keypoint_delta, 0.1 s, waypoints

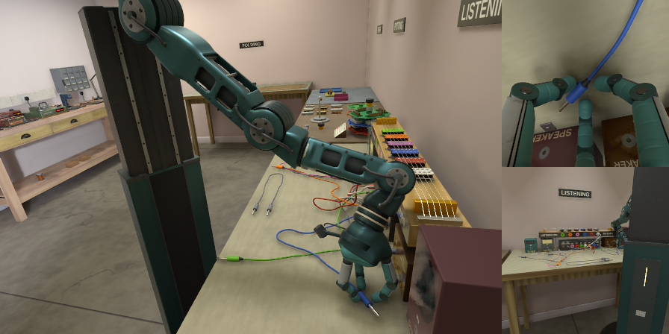R 188 489 460, 2 100 -6, 91 0 41, 27, tips 0 -22 153, 19 11 152, -20 11 153. Base. Camera 505, -4 38 92, 100 10 0

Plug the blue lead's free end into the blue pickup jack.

R499502500507499502492500496t500505500i497498501m505497500 B500500500
